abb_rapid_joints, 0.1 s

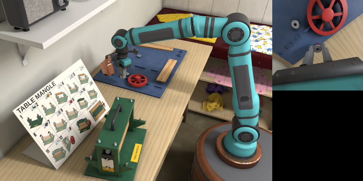R joints -4 13 95 0 72 -54, 776 43 76, 0 -1 -100, -85 53 0, 24. Base. Camera 299 1205 934, 25 -75 -61, -94 -33 1
MoveAbsJ [-3.5,13.0,95.0,-0.3,71.8,-54.4], vmax, fine, tool0;
g_MoveTo 24.3;
Set_base [0.0,0.0,0.0];

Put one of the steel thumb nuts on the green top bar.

MoveAbsJ [-8.6,11.5,93.4,-0.3,74.9,-62.3], vmax, fine, tool0;
g_MoveTo 13.6;
Set_base [-0.1,-0.1,0.0];
